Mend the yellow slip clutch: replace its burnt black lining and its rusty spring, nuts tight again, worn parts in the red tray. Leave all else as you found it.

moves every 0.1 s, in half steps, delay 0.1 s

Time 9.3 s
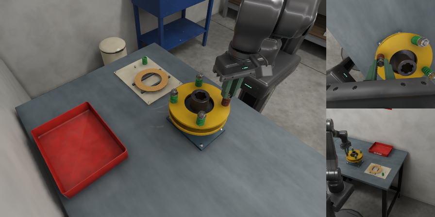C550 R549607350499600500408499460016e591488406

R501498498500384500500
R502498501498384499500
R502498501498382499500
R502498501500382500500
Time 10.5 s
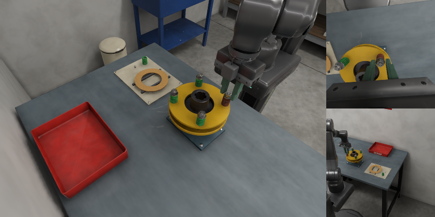C550 R549607349500600499563500422025e591488406

R499500502500550500500
R500500500500592500500
R502500501500612500500
R501498503500616500500
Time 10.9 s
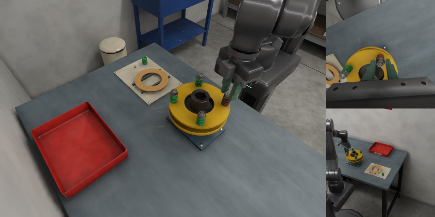C550 R549607349500600500532500405025e591488406

R499498502500616500500
R499500502500616500500
R500500500500618500500
R502500501500618500500
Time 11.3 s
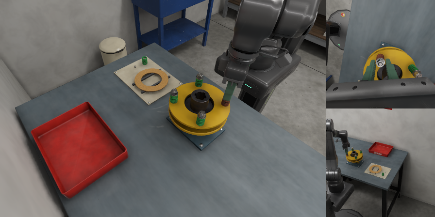C550 R549607349500600500439500420025e591488406

R501498503500616500500
R501498503500616500500
R499498502500618500500
R499500502500618500500
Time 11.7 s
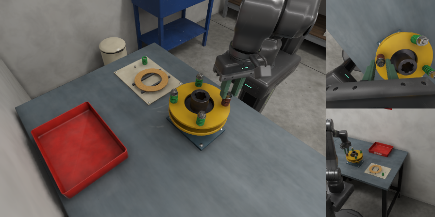C550 R549607349499600500401499484025e591488406

R499500502500616500500
R502500501500616500500
R502500501500616500500
R501500503500616500500
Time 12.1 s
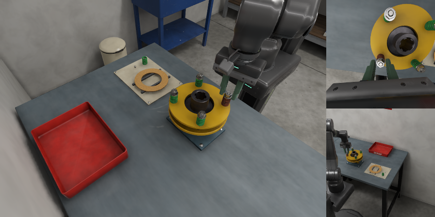C550 R549607349500600500425499566025e591488406

R499498502500618500500
R499498502500618500500
R501500503500616500500
R502500501499616502500
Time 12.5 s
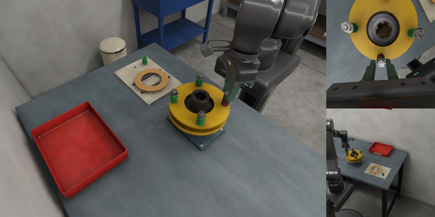C550 R549607349500600501513499599025e591488406

R502498501499616502500
R501498503500618500500
R499500502500618500500
R500500500500608500483
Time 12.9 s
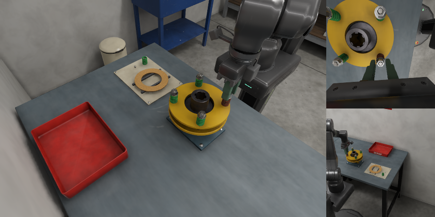C550 R549607349500600501578499563025e591488406

R500498500500568500500
hold
R501500503499504502500
R501500503
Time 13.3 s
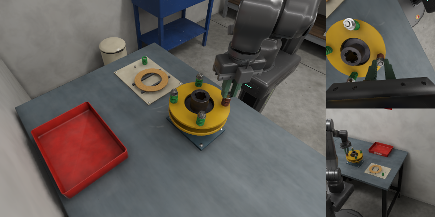C550 R549607349500600501599499515016e591488406

hold
R501500503500492500500
R501500503500450500500
R501500503500408500500
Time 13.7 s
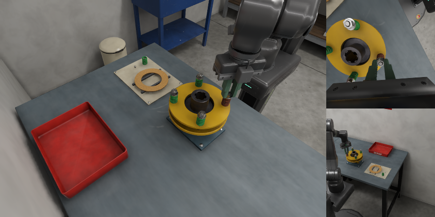C550 R549607349500600500599500517016e591488406

R501500503500388500500
R499500502500384500500
R499500502500382500500
R499500502500384500500
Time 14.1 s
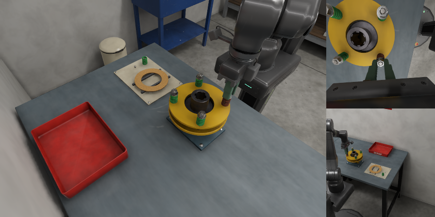C550 R549607349500600500559500581016e591488406

R499500502500384500500
R499500502500382500500
R498500499500382500500
R498500499500384500500
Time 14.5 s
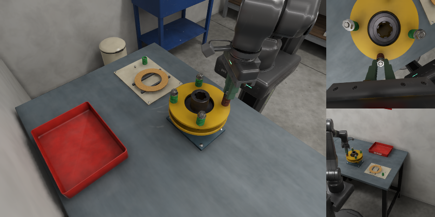C550 R549607350500600500476500597016e591488406

R498500499500384500500
R498500499500382500500
R499500497500382500500
R499500497500384500500
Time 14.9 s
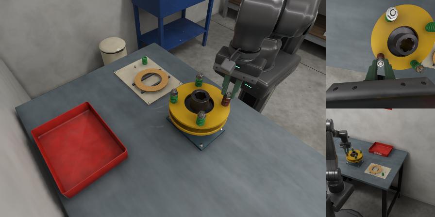C550 R549607350500600500410500544016e591488406

R501500498500384500500
R501500498500384500500
R501500498500382500500
R501500498500382500500
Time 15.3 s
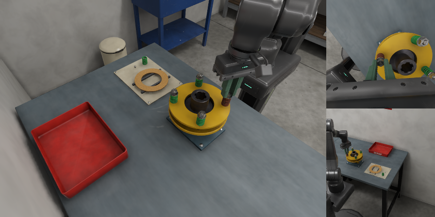C550 R549606350500600500408500460016e591488406

R503500499500384500500
R503500499500384500500
R503500499500382500500
R503500499500382500500
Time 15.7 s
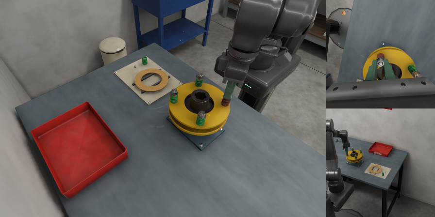C550 R548606350500600500472500404016e591488406

R503500499500384500500
R504500500500392500510
R504500502500432500509
R504500502500474500500
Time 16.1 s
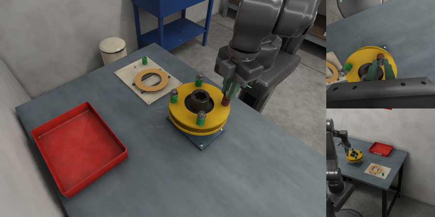C550 R549606349500600500554500416016e591488406

hold
hold
hold
hold
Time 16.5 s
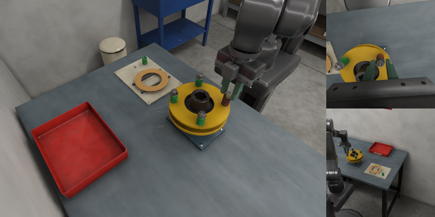C550 R549607349500600500563500422025e591488406

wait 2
R499498502500548500500
R499498502500598500500
R500500500500616500500
R502500501500616500500
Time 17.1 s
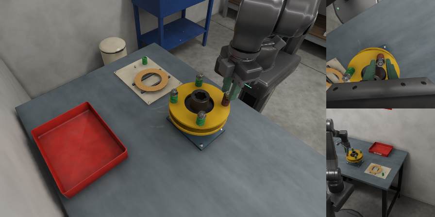C550 R549606349500600500511500401025e591488406

R502500501500616500500
R499498502500618500500
R499498502500618500500
R499500502500616500500
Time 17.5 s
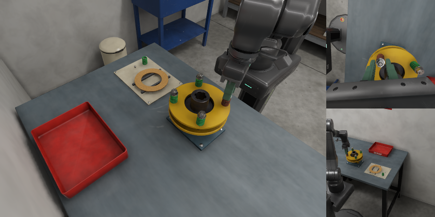C550 R549606349500600500439500421025e591488406

R501500503500616500500
R501500503500618500500
R502498501500618500500
R500498500500616500500
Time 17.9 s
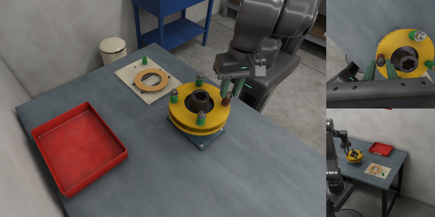C550 R549606349500600500400500496025e591488406

R499500502500616500500
R499500502500616500500
R501500503500616500500
R502498501500618500500
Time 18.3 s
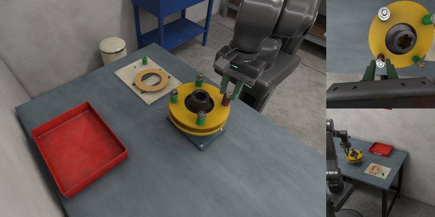C550 R549606349500600500432500573025e591488406

R502498501500618500500
R499500502500616500500
R499500502500616500500
R499500502500616500500
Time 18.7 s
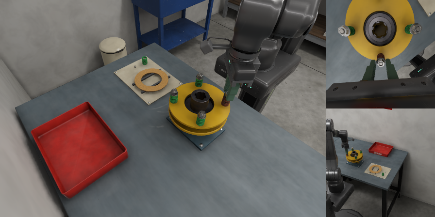C550 R549606349500600500524500597025e591488406

R502498501500616500500
R502498501500618500500
R501498503499618502500
R499500502499608502483
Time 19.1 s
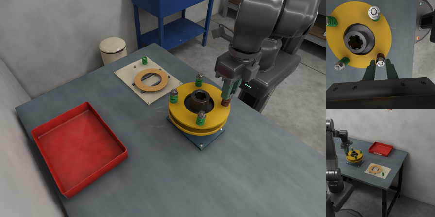C550 R549606349500600500590500544025e591488406

R499500502500568500500
hold
R502500501500504500500
hold
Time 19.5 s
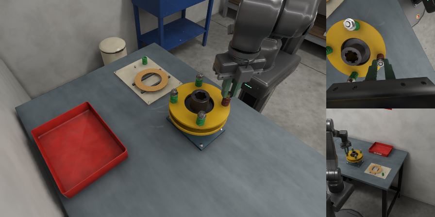C550 R549606349500600500599500515016e591488406

hold
R502498501500492500500
R502498501500452500500
R502498501500408500500
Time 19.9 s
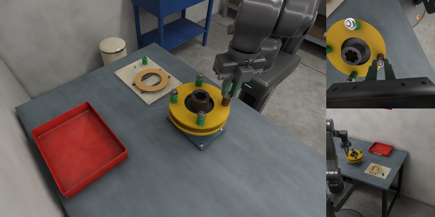C550 R549606349500600500596500530016e591488406

R500498500500386500500
R500498500500384500500
R500498500500384500500
R500498500500382500500
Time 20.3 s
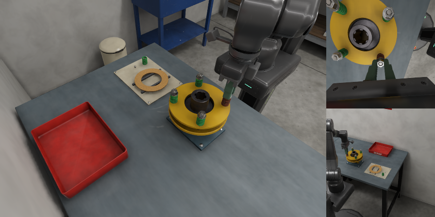C550 R549606349500600500540500591016e591488406

R500498500500382500500
R500498500500384500500
R500498500500384500500
R500498500500382500500
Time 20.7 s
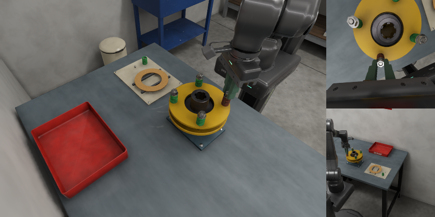C550 R549606349500600500466500594016e591488406

R500498500500382500500
R500498500500384500500
R500498500500384500500
R500498500500384500500
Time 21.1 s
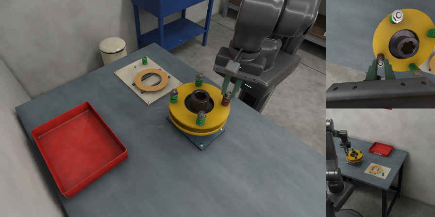C550 R549606350500600500406500534016e591488406

R501498498500382500500
R501498498500382500500
R501498498500384500500
R501498498500384500500
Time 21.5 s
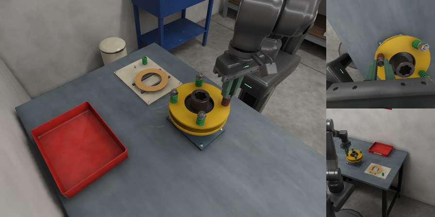C550 R549606350500600500414500450016e591488406

R501498498500384500500
R503498499500382500500
R503498499500382500500
R503498499500384500500
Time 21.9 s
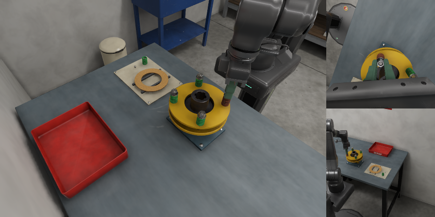C550 R549606349500600500483500401016e591488406

R502498501500384500500
R502498501500390500510
R502498501500432500509
R502498501500476500500
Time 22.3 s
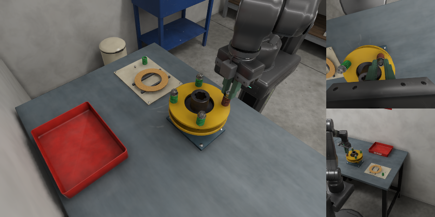C550 R549606349500600500559500419017e591488406

hold
R499500502500508500500
R499500502500548500500
R502500501500592500500
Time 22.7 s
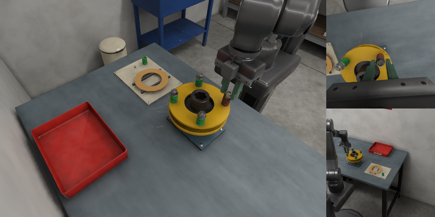C550 R549606349500600500551500414025e591488406

R502500501500614500500
R499500502500616500500
R499498502500616500500
R501498503500618500500
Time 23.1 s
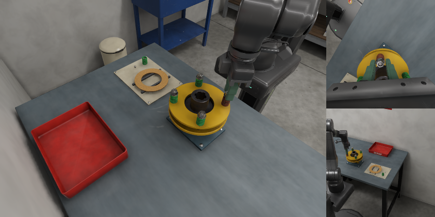C550 R549606349500600500468500405025e591488406

R501498503500618500500
R499500502500616500500
R500500500500616500500
R500500500500616500500
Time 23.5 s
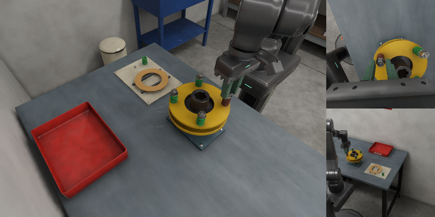C550 R549606349500600500411500454025e591488406

R501498503500616500500
R501498503500618500500
R501500503500618500500
R500500500500616500500
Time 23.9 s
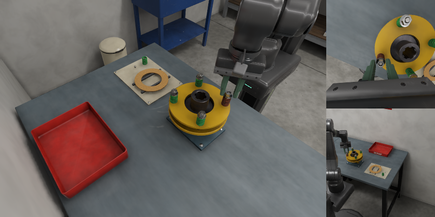C550 R549606349500600500408500538025e591488406

R500500500500616500500
R501498503500618500500
R501498503500618500500
R499498502500616500500
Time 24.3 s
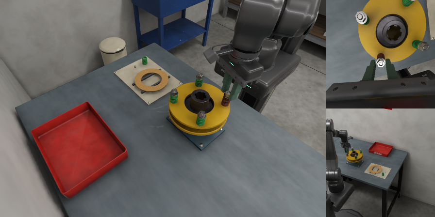C550 R549606349500600500470500595025e591488406

R500500500500616500500
R502500501500616500500
R502500501500616500500
R499498502499618502500
